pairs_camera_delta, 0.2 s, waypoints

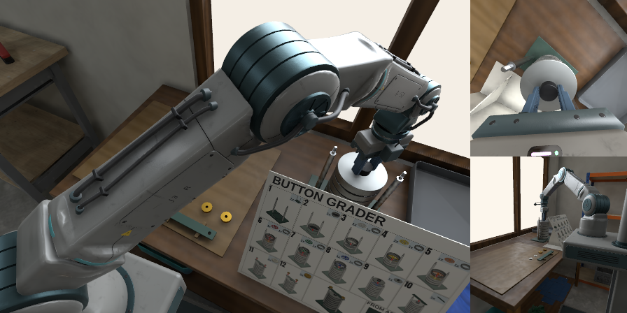R 316 26 678, -1 62 78, 96 -22 19, 35. Base. Camera 753, 2 -62 -78

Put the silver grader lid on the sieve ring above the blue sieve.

position x=+0 y=+1 z=+1 rotation rx=+0.0 ry=-0.1 rz=+0.0 grip=+19 | base forward=+0 left=+0 turn_left=+0.0
